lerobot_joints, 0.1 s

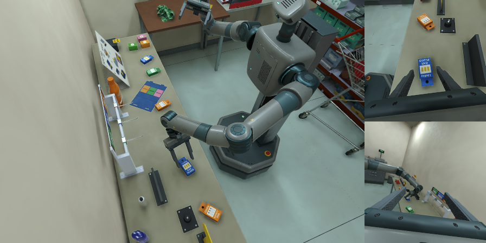R joints 10 62 44 135 -60 62 -18, 412 -311 474, 56 83 -7, 81 -53 22, 128. L joints 89 23 -105 77 80 -104 -22, 664 261 51, -12 51 -85, 97 23 0, 76. Torso joints 606. Base. Camera 839 711 1093, -19 -55 -81, -94 34 0
{"right_j1.pos": 10.5, "right_j2.pos": 61.5, "right_j3.pos": 43.8, "right_j4.pos": 135.4, "right_j5.pos": -60.0, "right_j6.pos": 62.1, "right_j7.pos": -17.9, "right_grip.pos": 100, "left_j1.pos": 88.6, "left_j2.pos": 22.6, "left_j3.pos": -105.2, "left_j4.pos": 77.3, "left_j5.pos": 80.4, "left_j6.pos": -103.8, "left_j7.pos": -21.9, "left_grip.pos": 59, "t1.pos": 605.7, "forward.pos": 0.0, "left.pos": 0.0, "turn_left.pos": 0.0}

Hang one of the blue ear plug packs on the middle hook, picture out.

{"right_j1.pos": 10.4, "right_j2.pos": 61.3, "right_j3.pos": 43.9, "right_j4.pos": 135.5, "right_j5.pos": -60.0, "right_j6.pos": 62.2, "right_j7.pos": -18.0, "right_grip.pos": 100, "left_j1.pos": 87.5, "left_j2.pos": 22.8, "left_j3.pos": -106.8, "left_j4.pos": 76.7, "left_j5.pos": 79.8, "left_j6.pos": -101.6, "left_j7.pos": -21.8, "left_grip.pos": 59, "t1.pos": 606.9, "forward.pos": 0.0, "left.pos": 0.0, "turn_left.pos": 0.0}
